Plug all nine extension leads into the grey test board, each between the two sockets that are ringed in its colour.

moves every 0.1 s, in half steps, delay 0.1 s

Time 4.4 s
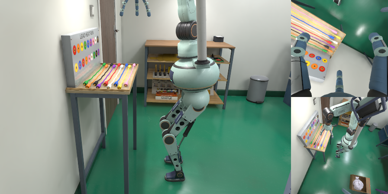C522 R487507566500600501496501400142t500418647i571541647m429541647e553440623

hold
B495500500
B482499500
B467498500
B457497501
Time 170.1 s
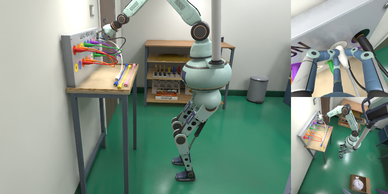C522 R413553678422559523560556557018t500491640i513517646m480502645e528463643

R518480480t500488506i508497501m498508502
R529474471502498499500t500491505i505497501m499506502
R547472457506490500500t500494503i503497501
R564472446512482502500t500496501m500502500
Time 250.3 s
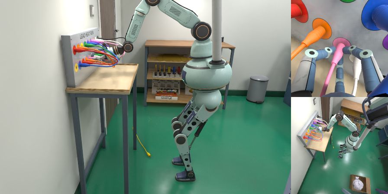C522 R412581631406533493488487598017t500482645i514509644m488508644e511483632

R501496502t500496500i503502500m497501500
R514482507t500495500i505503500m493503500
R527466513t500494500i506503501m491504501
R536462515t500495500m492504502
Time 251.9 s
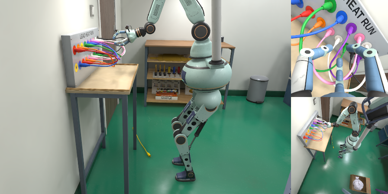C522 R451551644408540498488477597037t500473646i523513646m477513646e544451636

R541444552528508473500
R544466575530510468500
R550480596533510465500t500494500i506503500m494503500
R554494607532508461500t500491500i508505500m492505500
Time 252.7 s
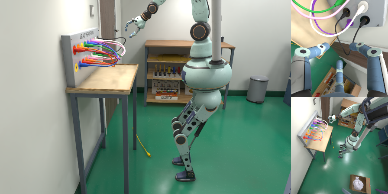C522 R473542677437572529478448582055t500464646i531518646m469518646e573440631

R533506549509500479500
R546512561508498473500
R568520576508494462500
R583530581509488453500
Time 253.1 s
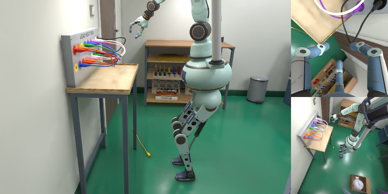C522 R483545689451581533468448579056t500464646i531518646m469518646e573440632

R589538576506482452500
R593546570502476452500
R593556559497470451500
R589568550494462453500
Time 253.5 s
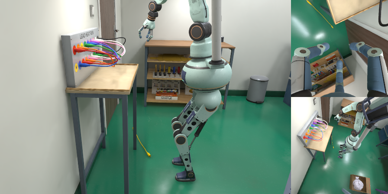C522 R504554704477593529439463570056t500464646i531518646m469518646e569441637

R584580541490456459500
R576594532485452463500
R567604522485450467500
R557612513482450473500
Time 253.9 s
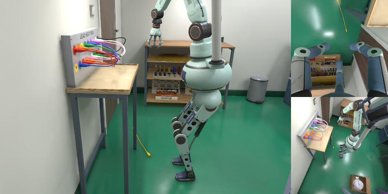C522 R520569711495598517415487550056t500464646i531518646m469518646e560446651

R549614504482450477500
R543612495482452482500
R539606489484456487500
R529588486487464490500
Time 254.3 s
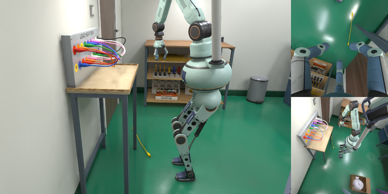C522 R533597712509600502401509511056t500464646i531518646m469518646e549458669

R519560488491476493500
R510532494495486498500
R506512498
hold
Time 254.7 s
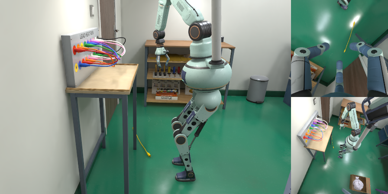C522 R537609709513599498401513494056t500464646i531518646m469518646e544467677

hold
hold
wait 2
R500506500
R502514499499500498500e499516498
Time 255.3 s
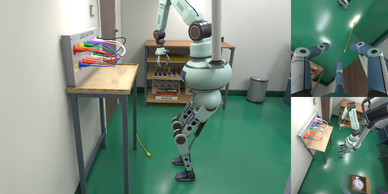C522 R537609709513599498401513494056t500464646i531518646m469518646e544467678

R503524501e501528493
R504532500e503536490
R502536499e503540490
R497542499e500544494
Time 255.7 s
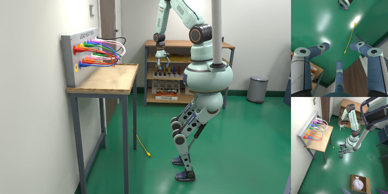C522 R538615709514599498401514494056t500464646i531518646m469518646e544473677

R497550499e497548497
R498548501e497546499
R498542501e498542496
R498538501e500538496
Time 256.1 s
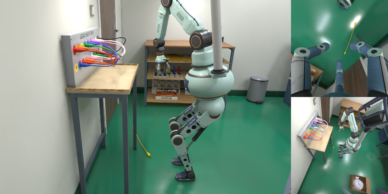C522 R537626709514599498401514494056t500464646i531518646m469518646e543483676

R500538500e500538496
R500540500e498540496
R498542501e497542499
R498540501e497540499
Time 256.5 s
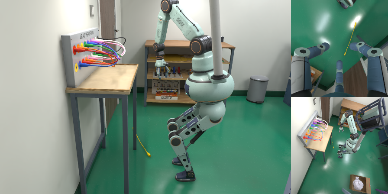C522 R537634709514599498401514494056t500464646i531518646m469518646e543492676

R500542500e497542499
R500540500e497540497
R500542500e495542498
R498542501e495540498
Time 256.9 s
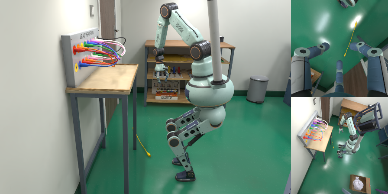C522 R537643709514599498401514494056t500464646i531518646m469518646e542501675

R498544501e495542498
R500544500e495542498
R500542500e493542499
R498540501e494540496
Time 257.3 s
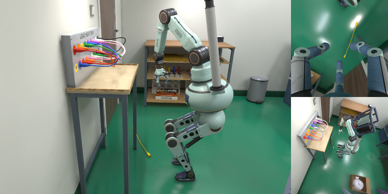C522 R537653709514599498401514494056t500464646i531518646m469518646e541511675

R498538501e493540494
R499542498e492542497
R499542498e492542497
R500542500e492540497
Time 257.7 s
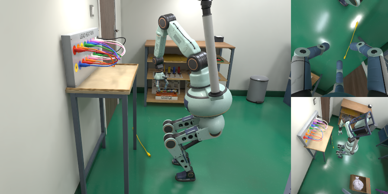C522 R537662709514599498401514494056t500464646i531518646m469518646e540520674

R500538500e494538496
R500538500e493538499
R500538500e493538499
R500536500e495536498
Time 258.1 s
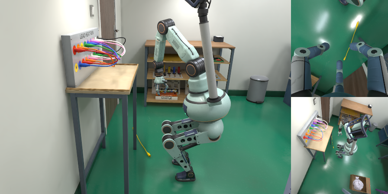C522 R537671709514599498401514494056t500464646i531518646m469518646e538529674

R502532499e497532497
R502526499e497524499
R500518500e499516503
R500510500
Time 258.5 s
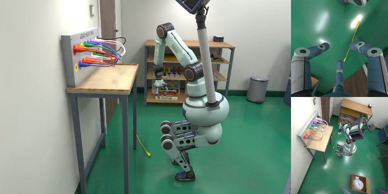C522 R537677709514599498401514494056t500464646i531518646m469518646e537536674

hold
hold
hold
R491526506501498502500
R480552510499494503500
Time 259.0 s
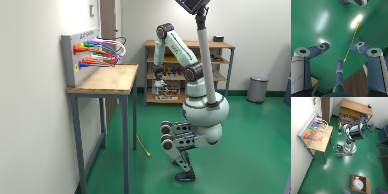C522 R537678709514599498401514494056t500464646i531518646m469518646e537537674

R470578512498492501500
R466594512498490501500
R464602508499488503500
R467604505499488503500
